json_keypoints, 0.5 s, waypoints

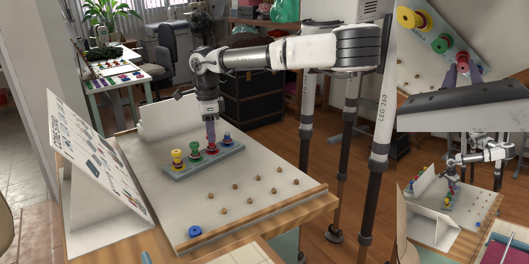R 628 -59 83, 0 -1 -100, -43 -90 1, 28. Base. Camera 1040 666 501, -41 -80 -44, -86 50 -10
{"arm": {"points": [628.3, -57.6, 202.6, 638.7, -37.1, 82.4, 618.2, -80.1, 82.7]}, "base": [0.0, 0.0, 0.000]}

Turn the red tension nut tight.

{"arm": {"points": [628.4, -58.7, 202.6, 637.8, -58.9, 82.5, 617.6, -59.5, 82.6]}, "base": [-0.1, 0.1, 0.000]}
